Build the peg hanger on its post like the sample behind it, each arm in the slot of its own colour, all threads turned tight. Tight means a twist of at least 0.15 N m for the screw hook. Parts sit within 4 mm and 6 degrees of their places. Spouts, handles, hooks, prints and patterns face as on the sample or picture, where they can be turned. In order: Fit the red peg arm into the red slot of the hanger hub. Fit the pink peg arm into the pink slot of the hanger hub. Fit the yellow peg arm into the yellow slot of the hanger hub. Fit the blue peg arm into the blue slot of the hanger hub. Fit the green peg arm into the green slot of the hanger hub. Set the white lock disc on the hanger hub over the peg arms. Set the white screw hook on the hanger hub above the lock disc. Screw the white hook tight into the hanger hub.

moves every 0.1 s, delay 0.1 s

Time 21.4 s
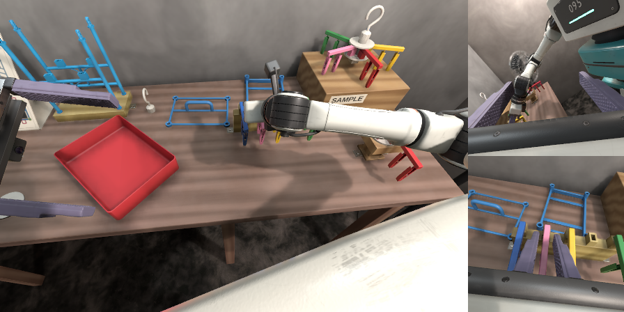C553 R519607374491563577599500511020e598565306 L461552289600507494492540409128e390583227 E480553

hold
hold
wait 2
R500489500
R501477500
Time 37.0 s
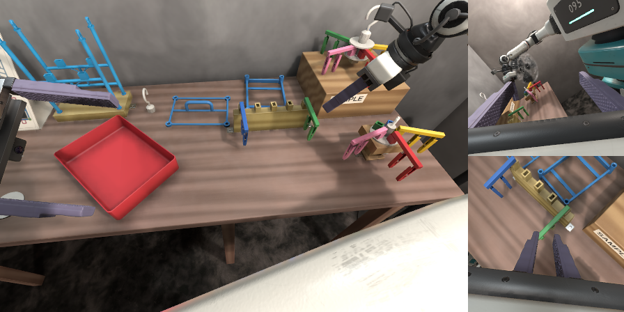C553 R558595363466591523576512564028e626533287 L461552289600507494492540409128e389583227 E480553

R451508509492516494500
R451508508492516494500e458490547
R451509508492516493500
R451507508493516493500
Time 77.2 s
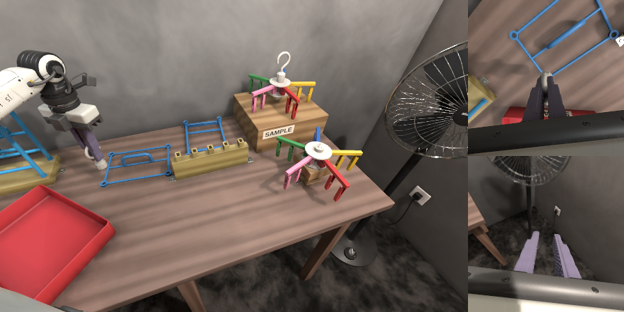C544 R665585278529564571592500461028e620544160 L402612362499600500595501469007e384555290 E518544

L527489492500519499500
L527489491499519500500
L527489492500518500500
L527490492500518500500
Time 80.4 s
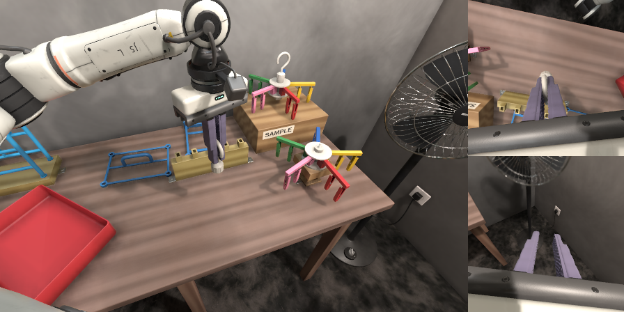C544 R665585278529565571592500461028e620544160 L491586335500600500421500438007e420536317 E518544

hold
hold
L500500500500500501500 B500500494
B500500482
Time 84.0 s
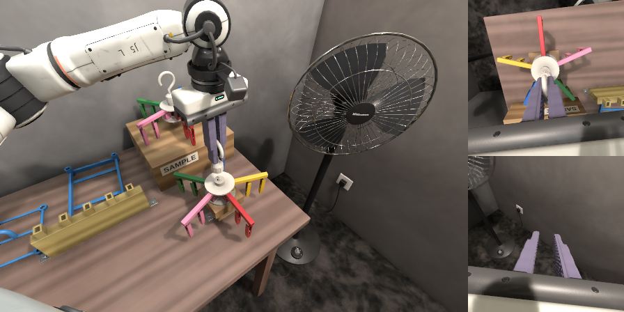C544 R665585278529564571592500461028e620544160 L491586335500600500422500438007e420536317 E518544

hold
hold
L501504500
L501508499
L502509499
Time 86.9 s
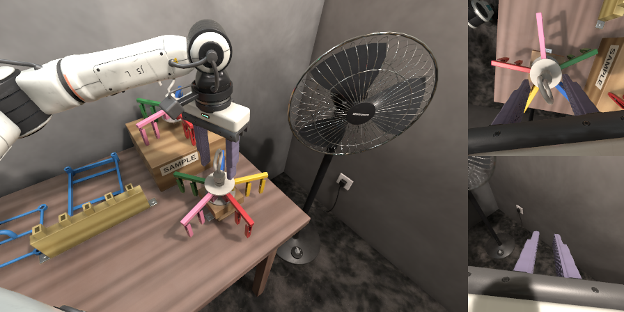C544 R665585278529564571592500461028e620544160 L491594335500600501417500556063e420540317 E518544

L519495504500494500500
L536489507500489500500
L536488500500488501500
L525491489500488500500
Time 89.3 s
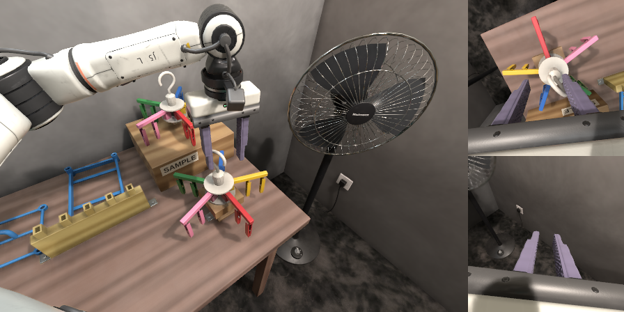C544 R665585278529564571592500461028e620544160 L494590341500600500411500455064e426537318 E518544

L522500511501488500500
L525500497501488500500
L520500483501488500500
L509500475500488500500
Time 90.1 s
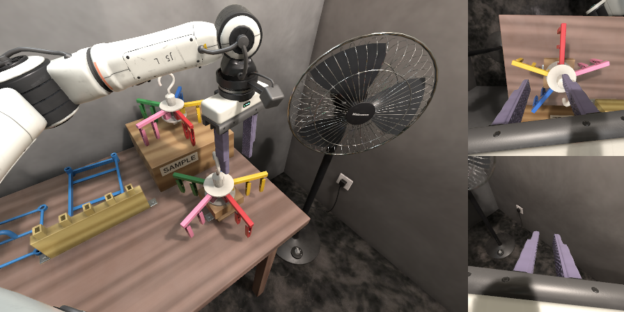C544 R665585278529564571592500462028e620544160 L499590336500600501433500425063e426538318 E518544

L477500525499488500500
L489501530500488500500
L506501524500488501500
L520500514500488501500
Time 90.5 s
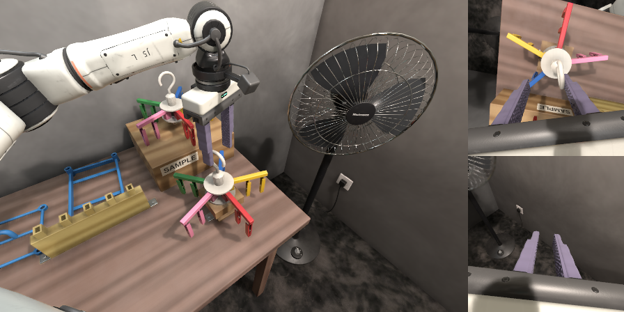C544 R665585278529564571592500461028e620544160 L491590347500600499449499414064e425538318 E518544

L526500500501488500500
L525500488501488500500
L513500479501488500500
L497500475501488500500
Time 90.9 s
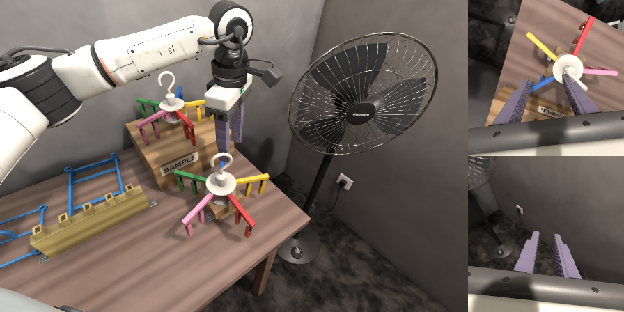C544 R665585278529564571592500461028e620544160 L500590347499600499463499407063e432537319 E518544

L479500482500488499500
L468501491499488499500
L466501505499488500500
L469501514499489501500
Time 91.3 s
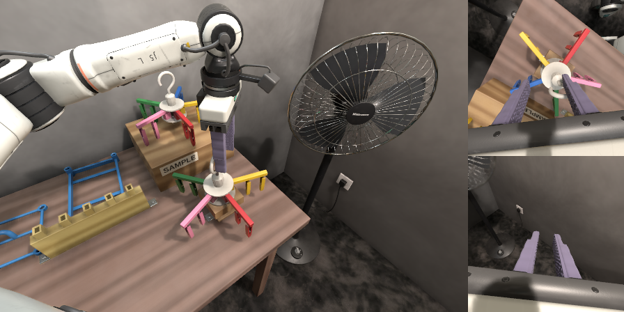C544 R665585278529564571592500462028e620544160 L492590339500600500483500401063e420539317 E518544

L488504504500493500500
L507508489
L515511482500500501500
L513513483
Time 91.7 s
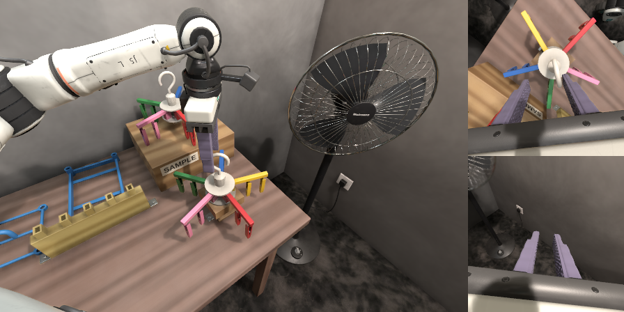C544 R665585278529564571592500461028e620544160 L488592340500600500492500400063e418540316 E518544

L507509489
L502503496
hold
hold
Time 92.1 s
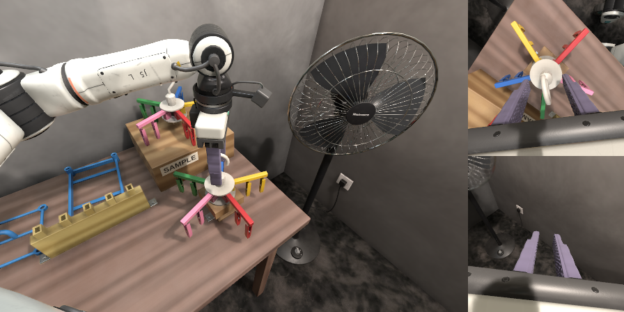C544 R665585278529564571592500461028e620544160 L491596335499600500492500400063e420541317 E518544

L500500500500500500460
L500500500500500500460
L500500500500500500460
L500500500500500500460
L500500500500500500460
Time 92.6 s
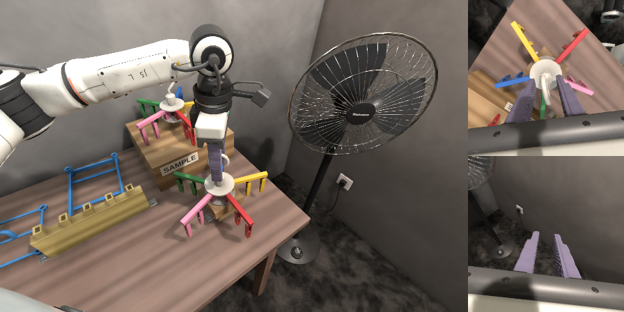C544 R665585278529564571592500461028e620544160 L491596335499600500492500400029e420541317 E518544

hold
hold
hold
hold
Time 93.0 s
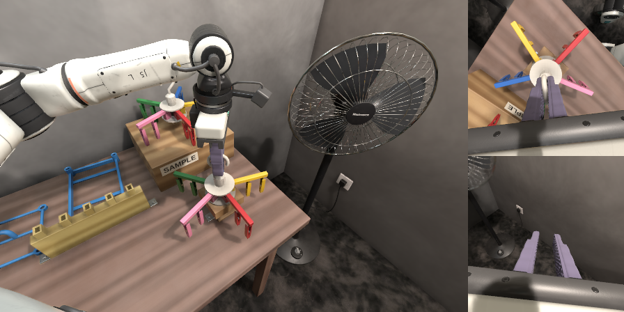C544 R665585278529564571592500461028e620544160 L491596335499600500492500400007e420541317 E518544

hold
L500500500500512500500
L500500500500534500500
L500500500500550500500
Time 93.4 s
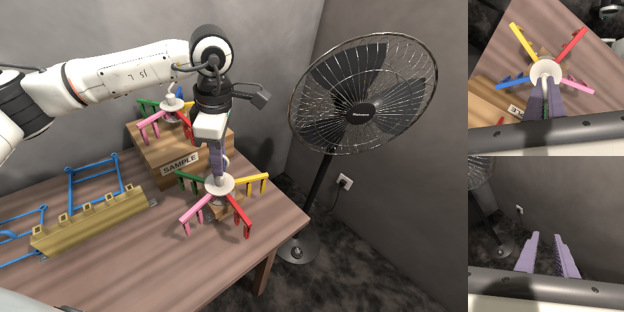C544 R665585278529564571592500461028e620544160 L491596335499600500478500402007e420541317 E518544

L500500501500555500500
L500500500500555500500
L500500500500554500500
L500500500500555501500
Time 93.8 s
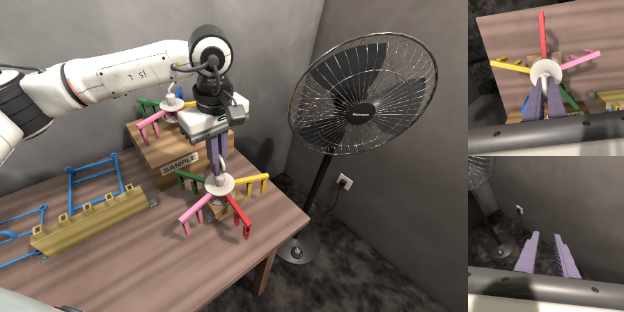C544 R665585278529564571592500461028e620544160 L492596335500600501409500458007e420541317 E518544

L500500500500555501500
L499500500500555500500
L500500500500558500500e499495500
L500500501500560499500
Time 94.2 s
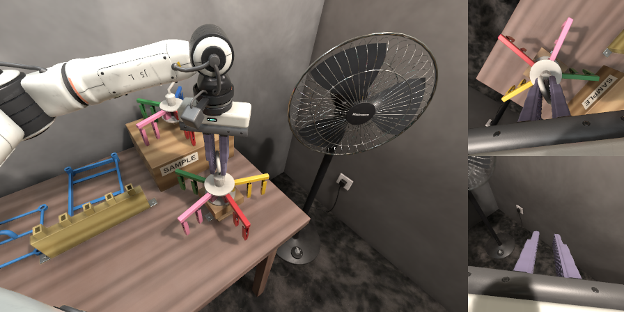C544 R665585278529564571592500461028e620544160 L491596335499600500403499525017e420541317 E518544

L500500502500561499500
L501500500500551500500
L501500497500532500500
hold
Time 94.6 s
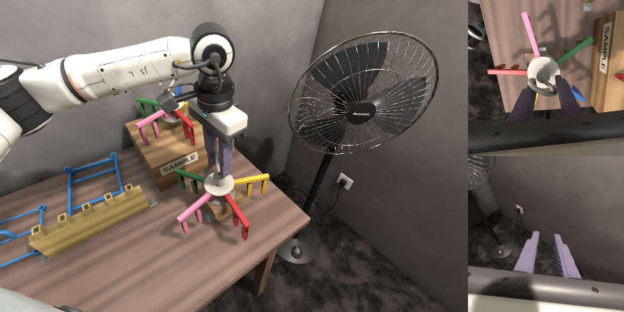C545 R665585278529565570592500461028e620544160 L492595336499600501439498579036e420540316 E518544

hold
hold
L498500494499485498528
L498500494499463498500
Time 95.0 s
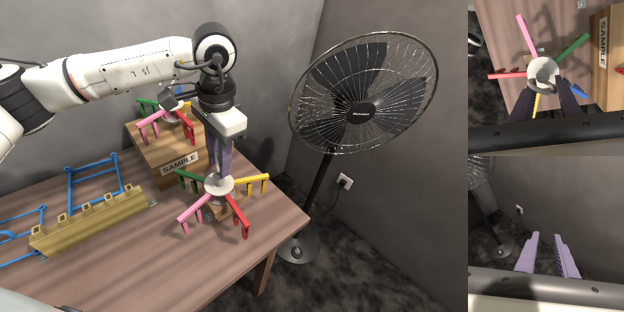C544 R665585278529565570592500461028e620544160 L491595337498600502433497574030e421539316 E518544

L499501491498454497500
L500500495500451497500
L500500500500450498500
L500501501500453499500
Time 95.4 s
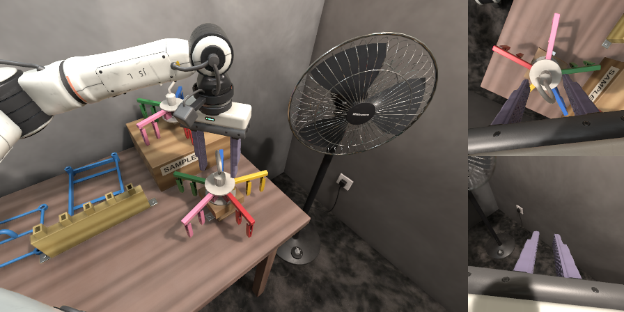C544 R665585278529564571592500461028e620544160 L491595335500600501400500509064e420540316 E518544

L500500500500471500500
hold
L501500500500499500500
hold
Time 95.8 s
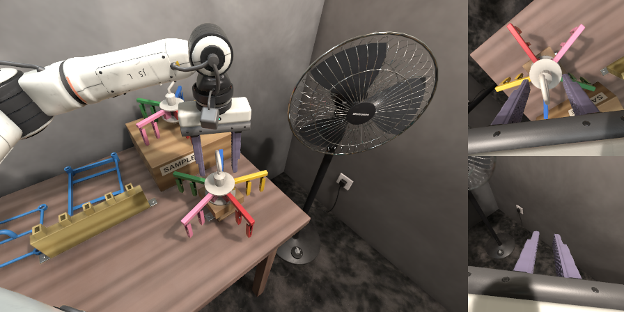C544 R665585278529564571592500461028e620544160 L491596335500600501401500483064e420541317 E518544

hold
L500500500500500500460
L500500500500500500460
L500500500500500500460
hold
L500500500500500500460
L500500500500500500463
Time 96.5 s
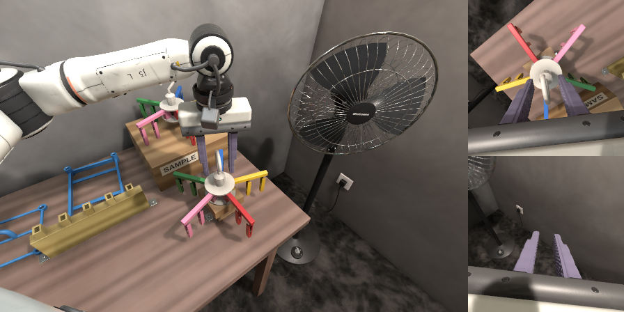C544 R665585278529564571592500461028e620544160 L491596335500600501401500483037e420541317 E518544

hold
hold
hold
hold
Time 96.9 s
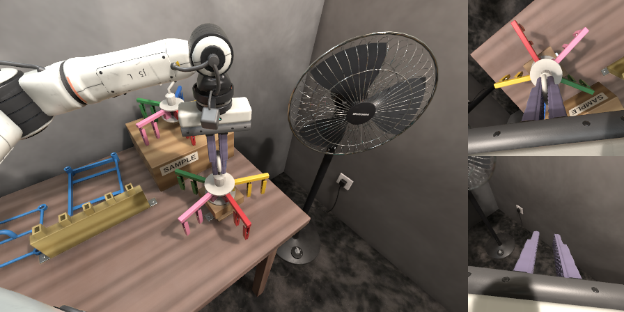C544 R665585278529564571592500461028e620544160 L492596335500600501401500483007e420541317 E518544

L500500500500497500500
L500500500500478500500
L500499500500456500500
L500499500500447500500
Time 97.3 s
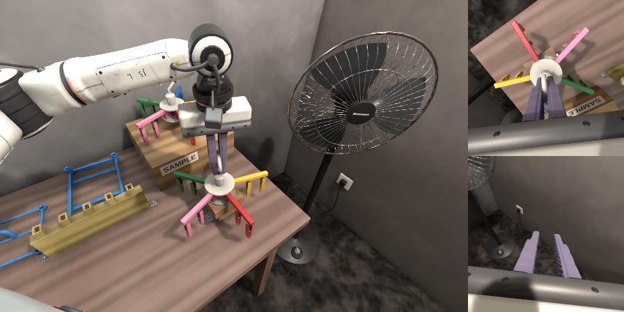C544 R665585278529564571592500461028e620544160 L492596335500600501408500461007e420541317 E518544

L500499500500445500540e499496500
L500499500500445500540
L500499500500449500540
L500500500500468500540
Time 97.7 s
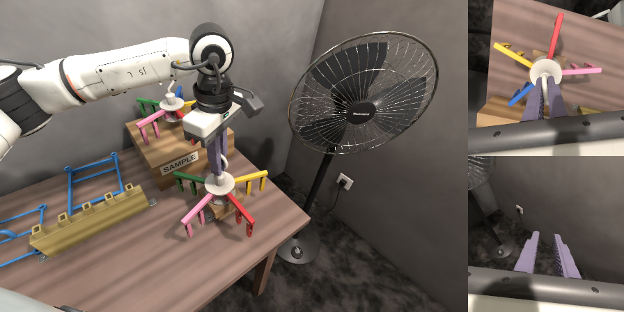C544 R665585278529564571592500461028e620544160 L491595335499600500457500410019e420540317 E518544

L500501500500489500523
L500500500
hold
hold
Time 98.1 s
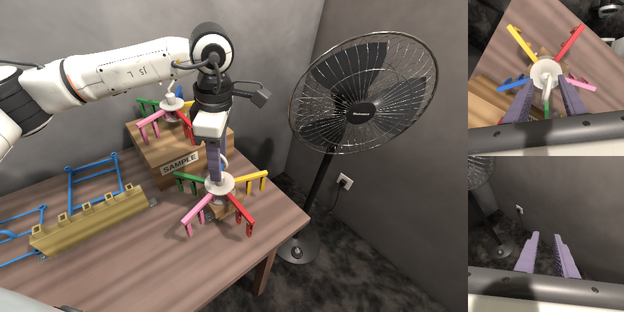C544 R665584278529564571592500461028e620544160 L491595335499600500484500401050e420540317 E518544

hold
hold
L516494510500506500500
L531488520500512500500
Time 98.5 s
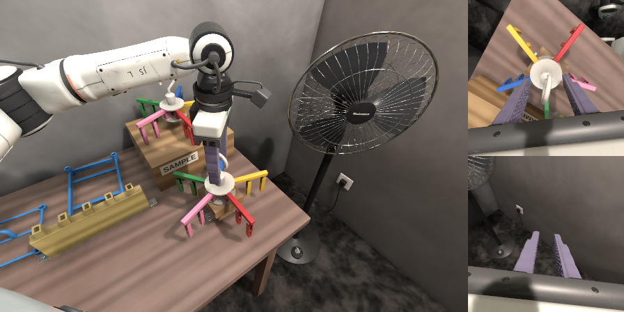C544 R665584278529564571592500461028e620544160 L491595335499600500484500401064e420540317 E518544

L526487524500515500500
L510490524500515500500
L493494522501515499500
L481497518501515499500
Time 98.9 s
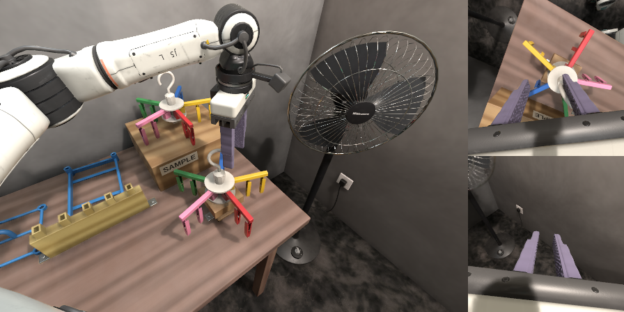C544 R665585278529564571592500461028e620544160 L500590346499600499461499408064e431537319 E518544

L475499505501514500500
L475500492500515500500
L489501478500515500500
L503500471500515501500
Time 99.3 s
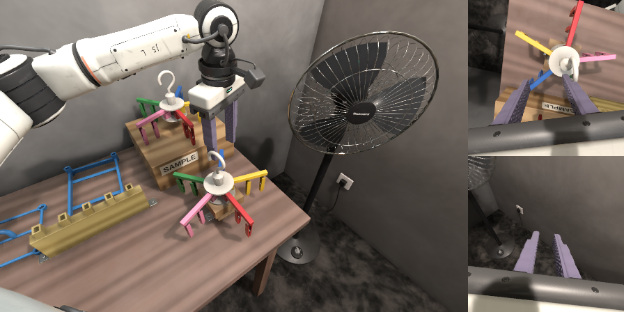C544 R665584278529564571592500462028e620544160 L492590347500600500444500417064e424537318 E518544

L518500471499515501500
L528500478499515500500
L531500491500515500500
L526500506500514500500
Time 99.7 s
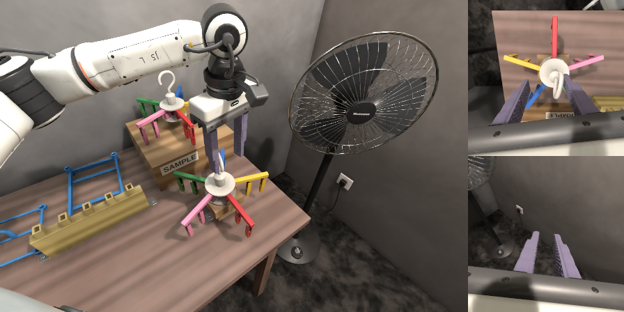C544 R665584278529564571592500461028e620544160 L500590335500600500424500434064e430537319 E518544

L513500519500514500500
L500500526500515499500
L487500522500515499500
L478500513500514500500
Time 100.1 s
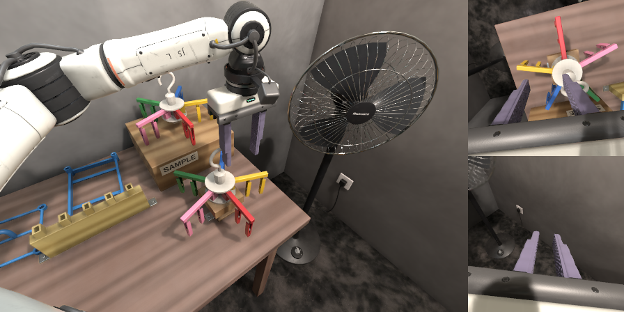C544 R665585278529564571592500461028e620544160 L503590343500600500412500453064e433537320 E518544

L477500495500514500500
L482500480501515500500
L492500469500515500500
L504500464500515500500
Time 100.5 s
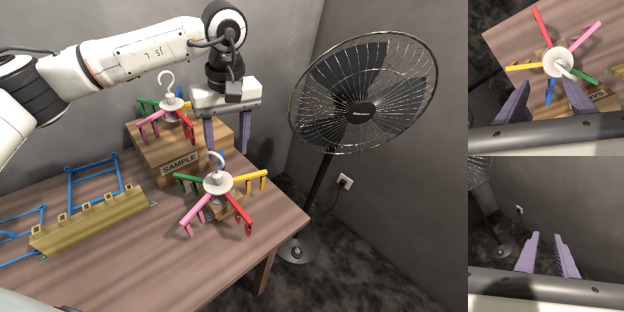C544 R665585278529564571592500462028e620544160 L495589339500600501404500473064e424537318 E518544

L517500471500515501500
L525500483499515501500
L524500501499514500500
L519499515500514500500
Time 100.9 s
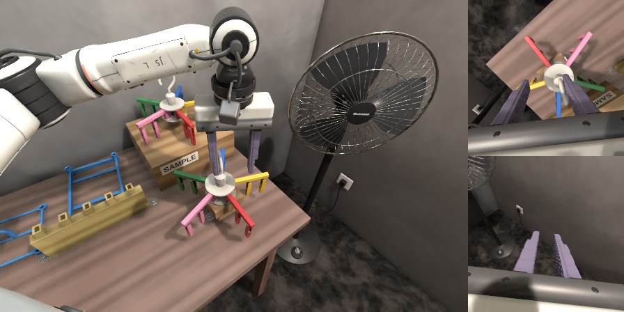C544 R665584278529564571592500461028e620544160 L501589330499600501400499494064e429537319 E518544

L507499524500515500500
L495499526500515499500
L482500516500515499500
L475500502500515500500
